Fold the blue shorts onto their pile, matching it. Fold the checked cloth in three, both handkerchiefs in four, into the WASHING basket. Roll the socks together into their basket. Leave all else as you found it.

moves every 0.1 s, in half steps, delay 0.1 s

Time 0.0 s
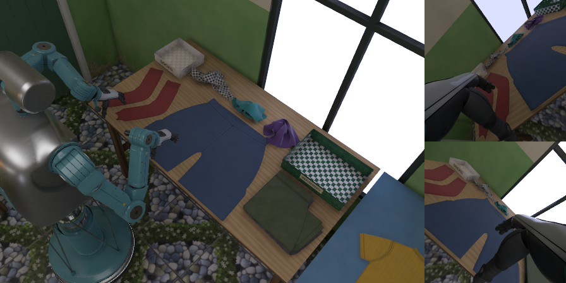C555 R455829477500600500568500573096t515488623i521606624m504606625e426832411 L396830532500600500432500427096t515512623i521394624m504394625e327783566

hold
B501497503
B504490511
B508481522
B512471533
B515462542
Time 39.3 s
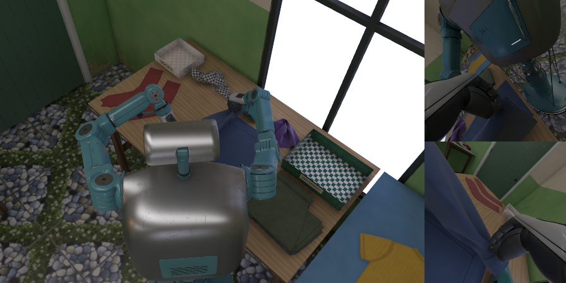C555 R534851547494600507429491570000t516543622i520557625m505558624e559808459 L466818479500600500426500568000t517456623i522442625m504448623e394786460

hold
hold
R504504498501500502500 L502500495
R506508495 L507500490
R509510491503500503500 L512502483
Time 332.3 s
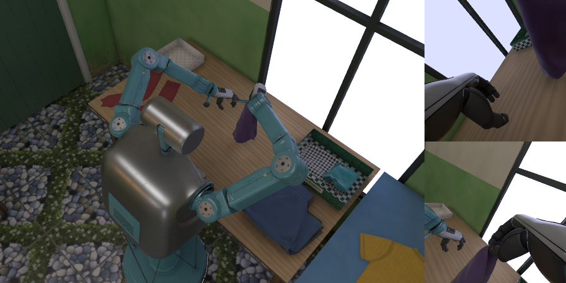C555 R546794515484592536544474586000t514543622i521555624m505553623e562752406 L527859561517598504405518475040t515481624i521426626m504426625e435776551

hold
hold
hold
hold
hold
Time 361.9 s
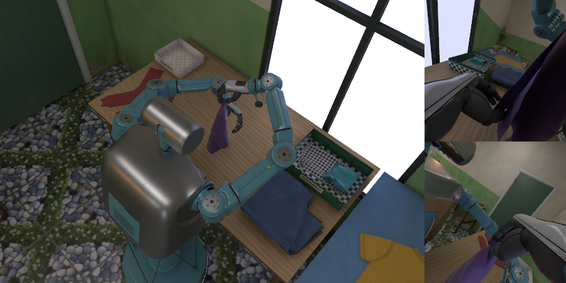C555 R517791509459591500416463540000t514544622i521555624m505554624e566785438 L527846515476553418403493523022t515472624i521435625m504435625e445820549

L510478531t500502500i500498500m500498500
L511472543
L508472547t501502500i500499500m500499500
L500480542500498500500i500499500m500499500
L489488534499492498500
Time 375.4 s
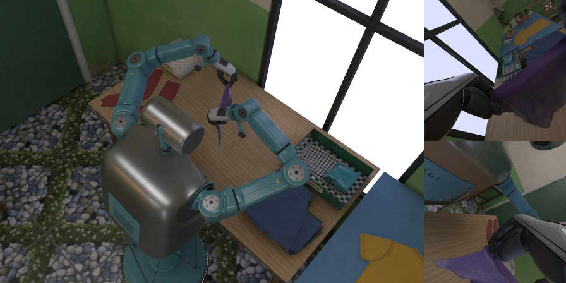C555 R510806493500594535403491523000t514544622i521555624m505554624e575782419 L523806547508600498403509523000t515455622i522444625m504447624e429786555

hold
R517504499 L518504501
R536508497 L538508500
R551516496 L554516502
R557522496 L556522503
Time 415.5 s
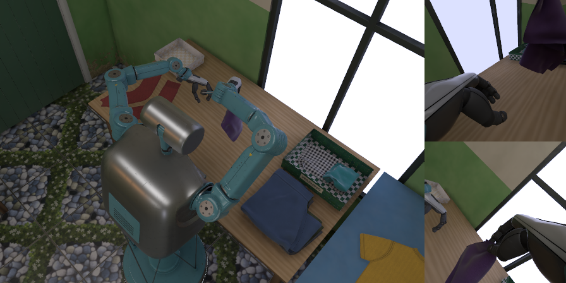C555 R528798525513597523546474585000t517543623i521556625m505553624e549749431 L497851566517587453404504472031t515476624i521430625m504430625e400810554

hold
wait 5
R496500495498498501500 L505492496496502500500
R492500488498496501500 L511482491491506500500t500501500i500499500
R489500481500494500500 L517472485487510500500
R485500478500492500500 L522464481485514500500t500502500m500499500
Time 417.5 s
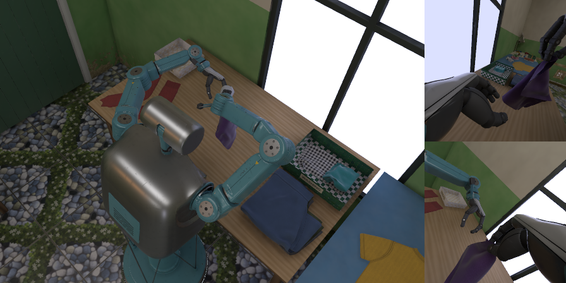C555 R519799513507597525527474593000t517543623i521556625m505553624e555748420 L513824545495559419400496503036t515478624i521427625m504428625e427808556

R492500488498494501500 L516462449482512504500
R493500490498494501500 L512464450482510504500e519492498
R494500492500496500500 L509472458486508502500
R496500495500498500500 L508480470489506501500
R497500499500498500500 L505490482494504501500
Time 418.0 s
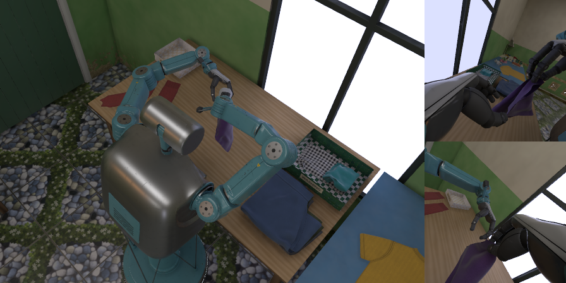C555 R517798510506597525523474594000t517543623i521556625m505553624e556748419 L515816534487548413401495512036t515478624i521427625m504428625e432807556

L502498495
hold
hold
hold
hold
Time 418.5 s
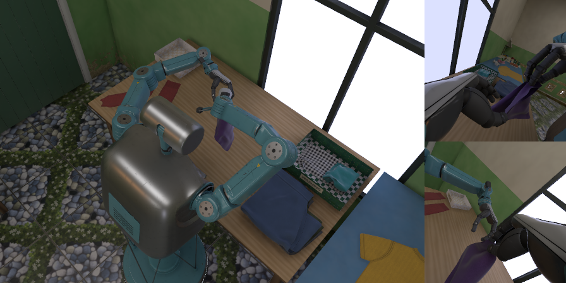C555 R517799510506597525522475594000t517543623i521556625m505553624e556748419 L516815533486546412401495513036t515478624i521427625m504428625e433807555

hold
hold
hold
hold
hold
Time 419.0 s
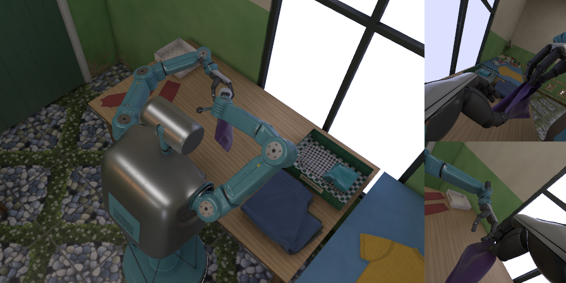C555 R517799510506597525522475594000t517543623i521556625m505553624e556748419 L516815533486546412401495513036t515478624i521427625m504428625e433807555

hold
hold
hold
hold
hold
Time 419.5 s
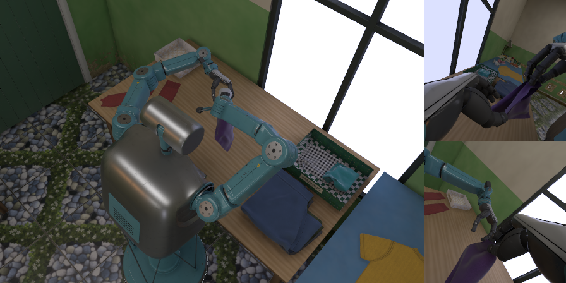C555 R517799510506597525522475594000t517543623i521556625m505553624e556748419 L516815533486546412401495513036t515478624i521427625m504428625e433807555

hold
hold
hold
hold
hold
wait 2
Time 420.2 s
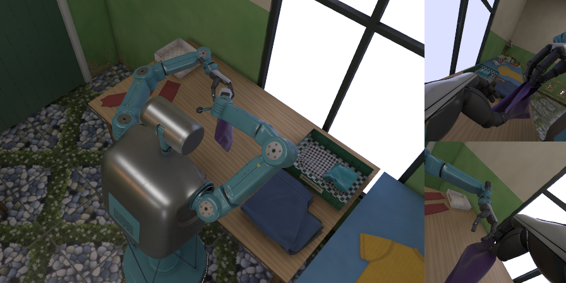C555 R517799510506597525522475594000t517543623i521556625m505553624e556748419 L516815533486546412401495513036t515478624i521427625m504428625e433807555

hold
hold
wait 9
L497500499500496500500
L495500498500492500500t500501500
L490500498500486500500
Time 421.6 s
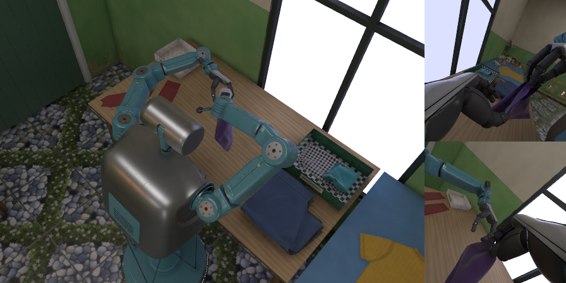C555 R517799510506597525522475594000t517543623i521556625m505553624e556748419 L515815532488546412401495511036t515478624i521427625m504428625e431807556

L488500497500482500500i500499500m500499500
L487502495500480500500t500501500
L489502494499478498500t500501500m500499500
L488502492499478498500
L488502492500478500500t500501500i500499500m500499500
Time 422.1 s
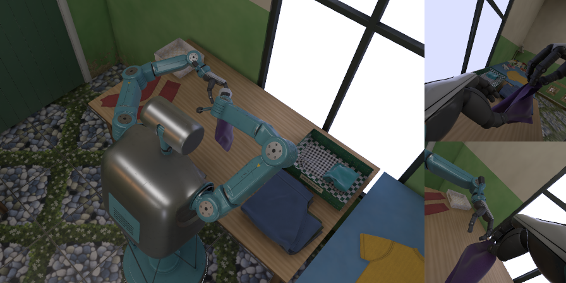C555 R517799510506597525522475594000t517543623i521556625m505553624e556749419 L513816531505546411400495492038t515479624i521427625m504427625e417808556

L488502492500478500500
L490504492500480500500
L491504491500488500500
L494506487
L498508486
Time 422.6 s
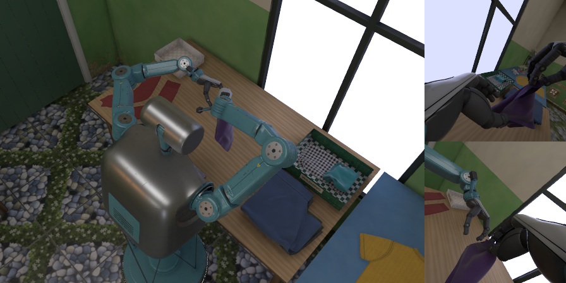C555 R517799510506597525522475594000t517543623i521556625m505553624e556748419 L511817528517546413402495478039t515480624i521426625m504426625e408808556

L500510485
L502510481
L503510479e500496500
L507512477
L507512477
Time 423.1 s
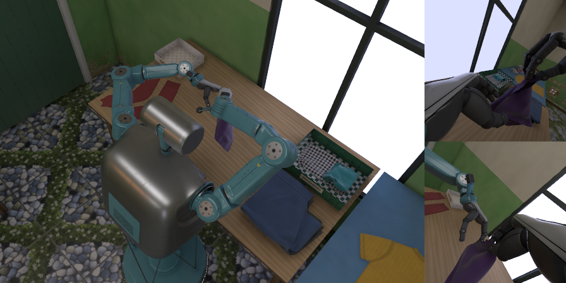C555 R517798510506597525522475594000t517543623i521556625m505553624e556748419 L511819524517546413402495479040t515480624i521426625m504426625e408808556

L508514474
L509512476
L507510481
L505508487
hold
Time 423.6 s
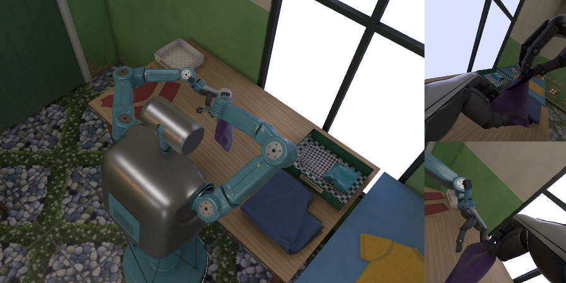C555 R517799510506597525522475594000t517543623i521556625m505553624e556748419 L513822518517546413402495479040t515480624i521426625m504426625e409809556

L501502497
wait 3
Lt500498500i500503500m500502500
Lt501495500
Lt500498500i500502500m500502500
Lt500498500i500502500
Lt501491498i500506499m500504499
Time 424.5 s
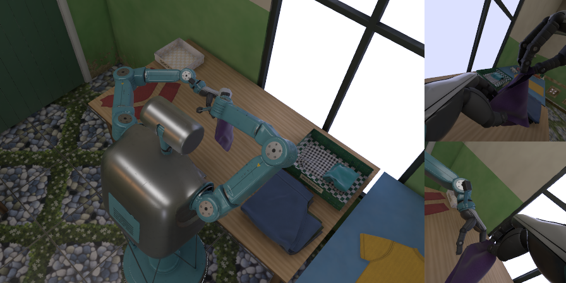C555 R517799510506597525522475594000t517543623i521556625m505553624e556748419 L514823518517546413402495479034t515477624i521428625m504428625e410809556

Lt500498500i500501500m500501500
Lt501493498i500505499m500503499
Lt499502501i500500501m500501501
Lt500499500i500501500m500501500
Lt500493499i500505499m500503499
Lt500498501i500504500m500504500
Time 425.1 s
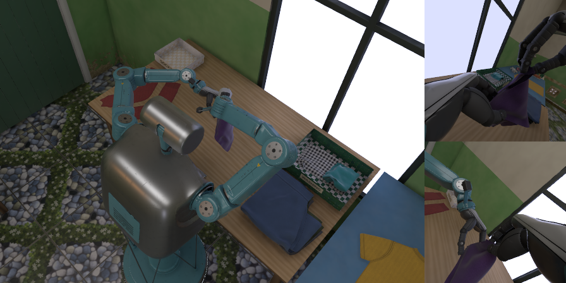C555 R517799510506597525522475594000t517543623i521556625m505553624e556748419 L514823518517546413402495479024t516471624i521433625m504431625e410809556

Lt500498500i500502500m500501500
Lt500494498i500505499m500503499
Lt500501500i500499500m500499500
Lt500497500i500503500m500502500
Lt499504502i500499501m500500501
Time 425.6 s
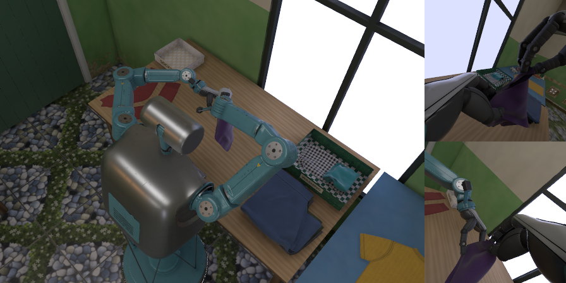C555 R517799510506597525522475594000t517543623i521556625m505553624e556748419 L514823518517546413402495479017t515467623i521437625m504434625e410809556

Lt500501501i500501501m500504501
Lt500499500i500501500m500501500
Lt501490497i500507498m500503499
Lt500497500i500503500m500504500
Lt500497500i500502500m500502500
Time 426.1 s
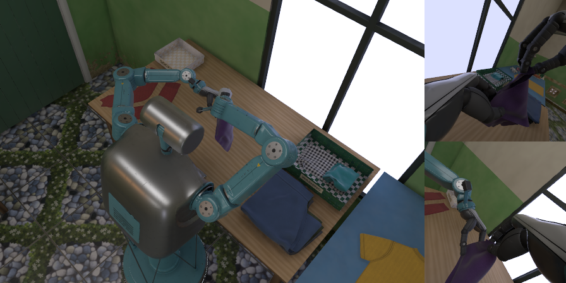C555 R517799510506597525522475594000t517543623i521556625m505553624e556748419 L514823518517546413402495479009t516463623i521441624m504437625e410809556

Lt500493498i500505499m500504499
Lt501488496i500508497m500504498
Lt502484494i499511496m500506498
Li499509496
Lt501487495m500504499
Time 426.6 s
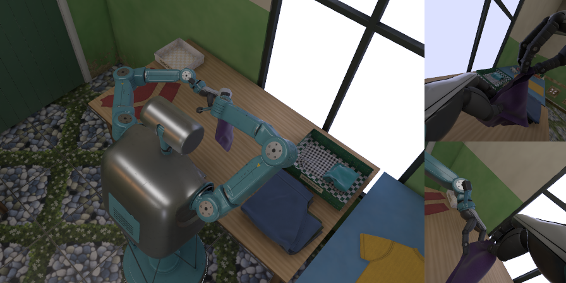C555 R517799510506597525522475594000t517543623i521556625m505553624e556748419 L514823518517546413402495479000t515458622i520444624m504443624e410809556

Lt502486494i500511496
hold
Lm501503499
hold
Lm500504499
Lt502486495
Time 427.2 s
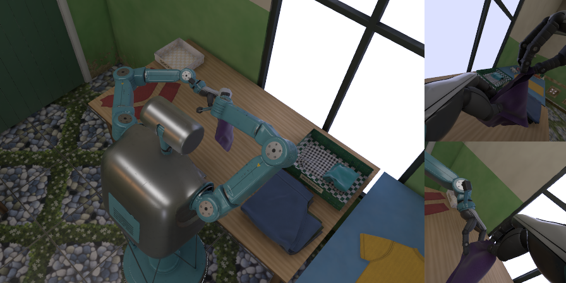C555 R517799510506597525522475594000t517543623i521556625m505553624e556748419 L514823518517546413402495479000t515458622i522444625m504445624e410809556

hold
Li499512495
Lt502486494m501504498
R504500500500502504500 L500496504504498500500t502485494i498513495
R508500503502502510500 L498492510509494500500i498513495
R513500505503504516500 L495490513516492501500
R519500507505504520500 L495488518521490502500
R521500508505506524500 L494486520523490503500
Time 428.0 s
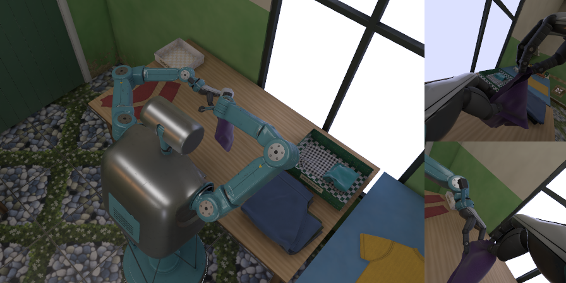C555 R519799511498597526527475593000t517543623i521556625m505553624e559752417 L513821520520553418403497474000t515457622i521444625m505444624e408805556

R521500508505506526500e523522483 L494484520525488502500
R520500506505506526500 L496482520528488503500
R522500505505506526500 L499482518528488503500
R523502507505506526500 L500482515526488504500e497466499
R523504507507506525500 L500482515524488504500e499464498
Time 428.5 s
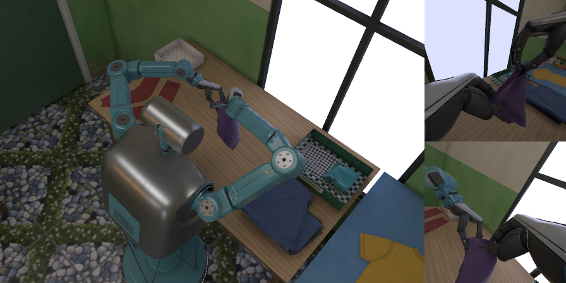C555 R524799513477592531537478590000t517543623i521556625m505553624e566759413 L513817526527571435407502463000t515457622i521444625m505444624e405797556

R522506505509506524500 L502480514525486506500
R523508503511506524500 L504480514525484506500
R523512503511506524500 L504482514523484507500
R523512503512508525500 L504480514523484507500
R521512503512508525500 L505480511523484507500
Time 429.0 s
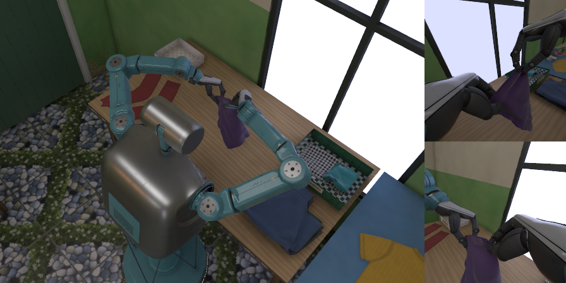C555 R529800515459582541547480586000t517543623i521556625m505553624e572768408 L513813530530585456413506452000t515457622i521444625m505444624e408789555

R521512502511506524500 L506480508523484507500
R519512502511506524500 L508480507524484509500
R515510504512506525500 L509480505522484510500
R514510502514508525500 L508482503520482510500
R512508503514508525500 L506482504520482510500
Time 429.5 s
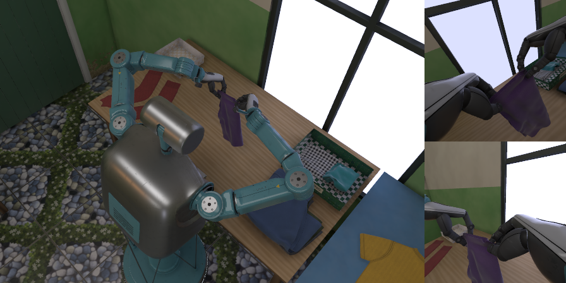C555 R533803516445566552556484581000t517543623i521556625m505553624e577779404 L515808533528594480420511441000t515457622i521444625m505444624e416780555

R511506504513506523500 L505482502520484510500
R508506503514506520500e509540491 L505486502518486511500
R505506502510506517500 L505490502515488509500e530470488
R503504501508504512500 L503492501510490507500
L500494500
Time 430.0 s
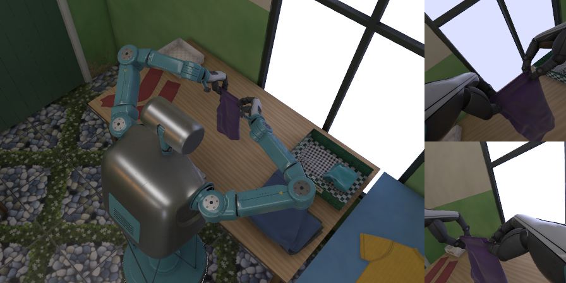C555 R535804517438548561564486576000t517543623i521556625m505553624e579789402 L516804535521598498427514433000t514457622i521444625m505444624e424773552

R502502499501500502500
R503500501 L500500500502500499500
hold
hold
hold
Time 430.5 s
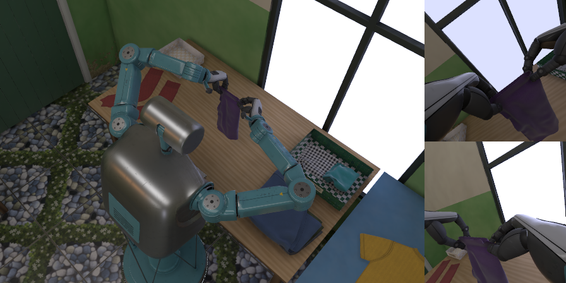C555 R535804517437547562564486576000t517543623i521556625m505553624e579789402 L516804535520598500428515432000t514457622i521444625m505444624e424772552

hold
hold
hold
hold
hold
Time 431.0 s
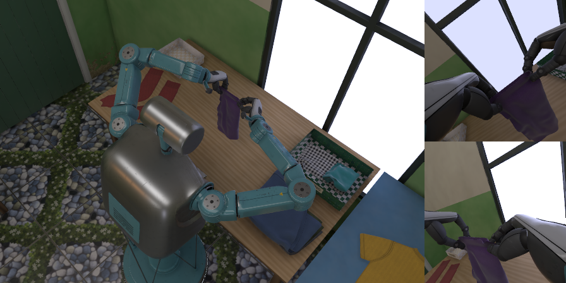C555 R535804517437547562564486576000t517543623i521556625m505553624e579789402 L516804535520598500428515432000t514457622i521444625m505444624e424772552

hold
R509494505501502497500 L511494506500502500500
R522488510502506495500 L524488513502504499500
R534480515501508493500 L539482522505506496500
R542474520502510490500 L549476526506508493500
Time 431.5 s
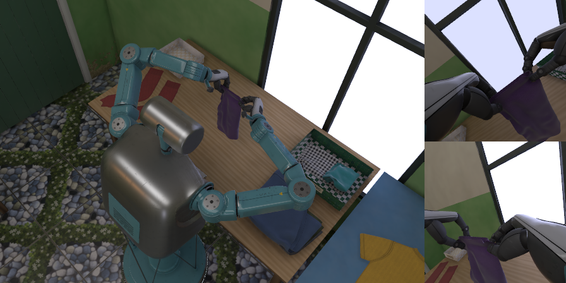C555 R539802519440548564566484574000t517543623i521556625m505552624e579788403 L520802536521598501427516433000t514457622i521444625m505444624e427772551

R545472521502510490500 L552472527507508492500
R545474521502510490500 L549474526507506492500
R539478517502508490500 L541478523506506493500
R528484513503506492500 L530484517504504494500e515496495
R514490507 L516492510e505492496
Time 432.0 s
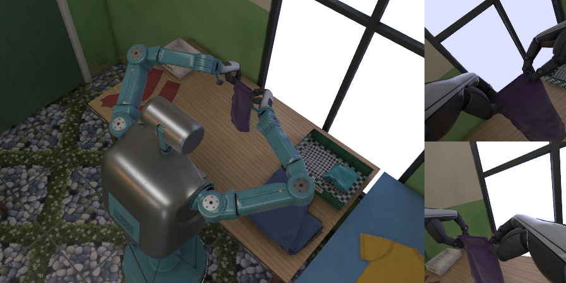C555 R549796524449551569569478568000t517543623i521556625m505552624e578784405 L532796543526596504424523439000t514457622i521444625m505444624e433772551

L505496502e501494497
R500500500500502500500 Le500500500
hold
R500500500 L500500500500502500500
L500500500
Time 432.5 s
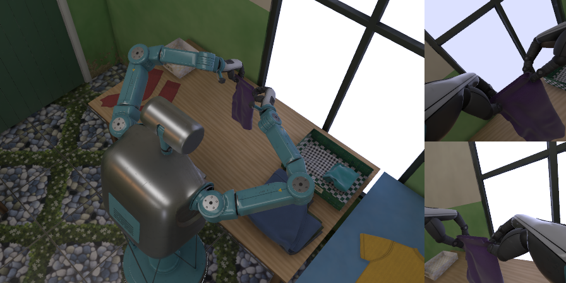C555 R551795525451552570570476567000t517543623i521556625m505552624e578784405 L534795544527596505424525439000t514457622i521444625m505444624e434771550

L498500501500500500500
hold
hold
hold
hold
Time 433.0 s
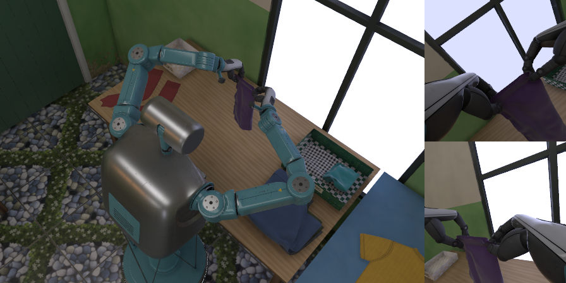C555 R551795525451552570570476567000t517543623i521556625m505552624e578784405 L534795544527596505424525440000t514457622i521444625m505444624e433772550

B500495501
B499486503
B499474505
B498464507
B498455510
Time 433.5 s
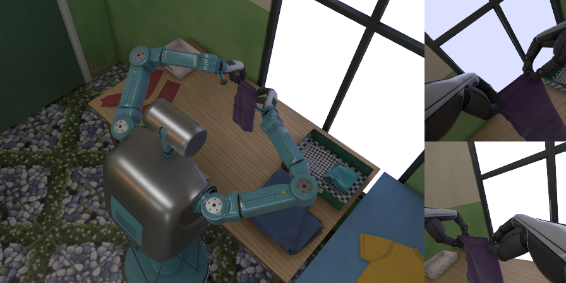C555 R555795520450552570570476568000t517543623i521556625m505552624e585784399 L537795539528596505425525439000t514457622i521444625m505444624e439772542

L502500499 B498448511
B498442512
B497438513
B497436514
B498436514
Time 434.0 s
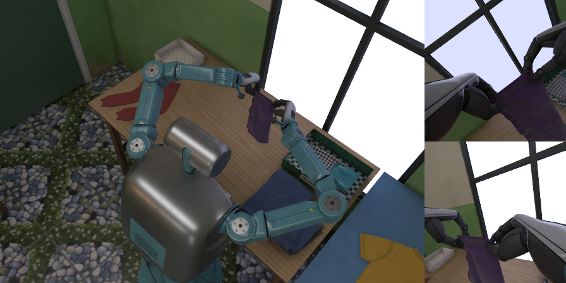C555 R572795502447552567566476571000t517543623i521556625m505552624e609784382 L554795520527596506428525436000t514457622i521444625m505444624e455772518

B498437513
B498440512
B498446511
B498453510
B498461509
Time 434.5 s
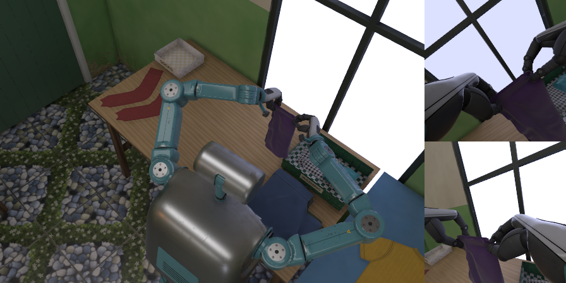C555 R591795484444552565563476574000t517543623i521556625m505552624e632784367 L572795501527596508431525432000t514457622i521444625m505444624e473772495

B498470507
B499481504
B500492501
hold
hold
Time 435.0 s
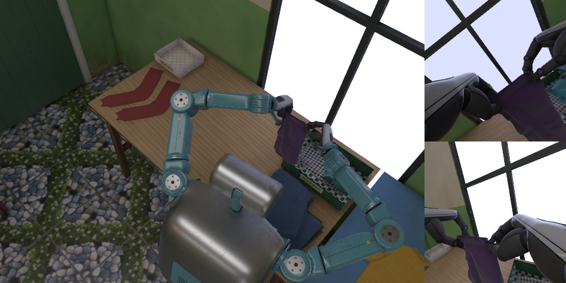C555 R598795478443552564562476575000t517543623i521556625m505552624e639784363 L579795495527596508432525431000t514457622i521444625m505444624e478772489

hold
hold
hold
hold
hold
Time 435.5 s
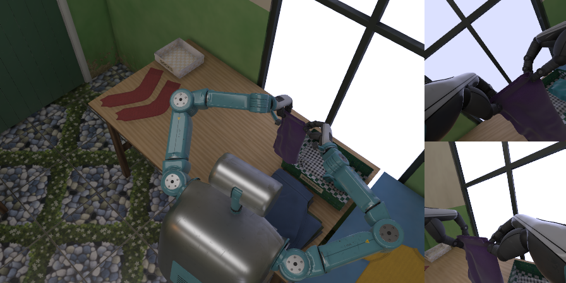C555 R598795478443552564562476575000t517543623i521556625m505552624e639784363 L578795495527596508432525431000t514457622i521444625m505444624e478772489

hold
R500500500
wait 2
R509500496 L509500496
R522500490 L523500492
R539500484500502500500 L540500486
R554502478498504501500 L555502481498502501500
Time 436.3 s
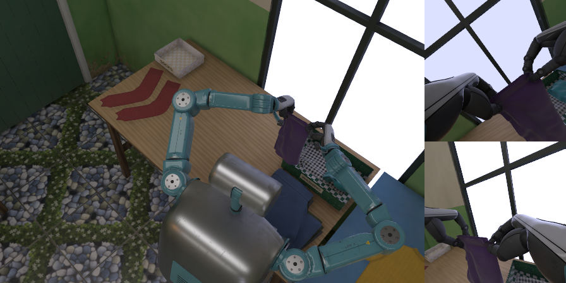C555 R601795477443552564562476575000t517543623i521556625m505552624e640784361 L582795494527596508432525431000t514457622i521444625m505444624e481771489

R559504475 L561504479
R562504476499504503500 L562506478498502501500
R558508478e503494463 L560506481498502501500
R553510480498504501500e501490469 L554508484
R543510484498504501500 L545510488500502500500
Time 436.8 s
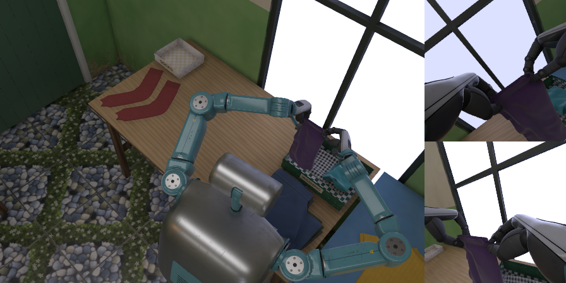C555 R616797471444552565565478573000t517543623i521556625m505552624e641784351 L598796489525597505430522432000t514457622i521444625m505444624e496771485

R534514489498504501500 L536512492498502501500
R528514494498504501500 L527514496e524500489
R519516498498504501500 L520514500498502501500
R512522501498502501500 L512520503
R509534505496500502500 L507534506499500503500
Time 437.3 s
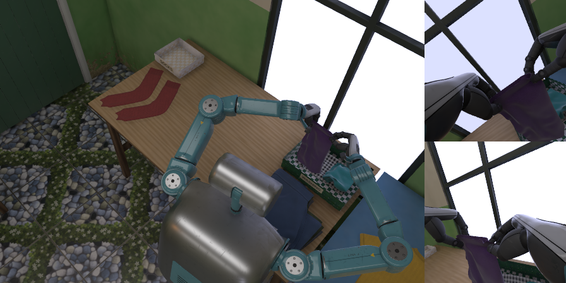C555 R624800469446552566567479571000t517543623i521556625m505552624e641784348 L606800487524597504429520433000t514457622i521444625m505444624e505772481

R505544506497500503500 L505544506497500503500
R503548503 L504548505
R503546501498500501500 L502546504498500501500
R501538502496500502500 L501538502
R501524502 L500524500
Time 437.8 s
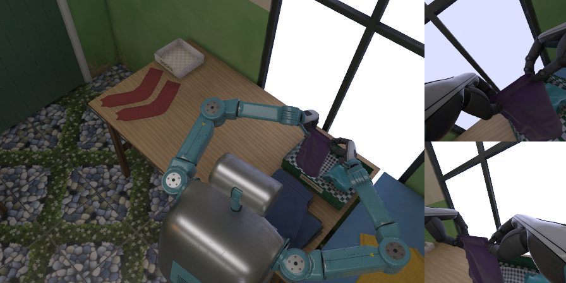C555 R625812470445552565567482572000t517543623i521556625m505552624e642790349 L607812488522597502429518432000t514457622i521444625m505444624e506777483

R500510500
hold
hold
hold
hold
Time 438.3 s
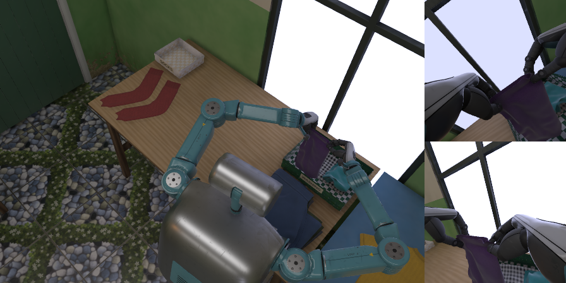C555 R625814470445553565568483572000t517543623i521556625m505552624e642791349 L607814488523597502429518432000t514457622i521444625m505444624e506779483

hold
hold
hold
hold
hold
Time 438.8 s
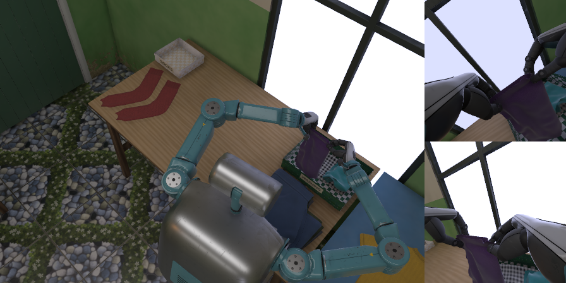C555 R625814470445553565568483572000t517543623i521556625m505552624e642791349 L607814488523597502429518432000t514457622i521444625m505444624e506779483

hold
hold
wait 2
R503508501502500499500 L502510504
R504518505501500497500 L504520505503500497500
R509530509501500497500 L508530507505500496500
